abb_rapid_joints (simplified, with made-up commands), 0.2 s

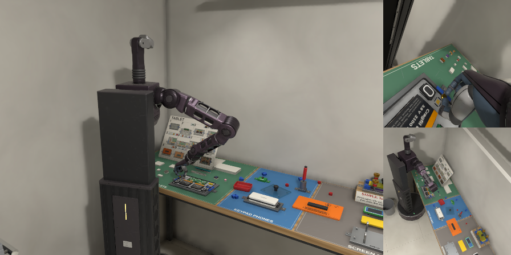R joints -8 71 -59 122 47 -17 -27, 184 -171 22, 2 4 -100, 28 96 4, 3, tips 15 27 90, 15 47 92, 6 37 53, -8 35 48, -18 35 43. Torso joints 788. Base. Camera -1352 -612 754, 94 23 -27, 24 -97 1
MoveAbsJ [-7.6,71.0,-59.5,121.9,46.5,-17.1,-27.2], v10, fine, tool0;
g_MoveTo 2.5;
Set_thumb [14.6,27.3,90.4];
Set_index [15.3,47.4,92.0];
Set_middle [5.6,37.5,53.2];
Set_ring [-8.3,34.9,47.7];
Set_little [-18.4,34.7,43.1];
Set_torso [788.2];
Set_base [0.0,0.0,0.0];

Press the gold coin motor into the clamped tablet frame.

MoveAbsJ [-11.1,70.3,-56.8,120.4,43.2,-15.4,-23.5], v80, fine, tool0;
g_MoveTo 0.6;
Set_thumb [15.7,33.0,87.8];
Set_index [16.4,41.7,88.6];
Set_middle [5.6,37.7,53.0];
Set_ring [-8.4,34.4,48.2];
Set_little [-17.9,34.1,43.5];
Set_base [0.0,-0.1,0.0];
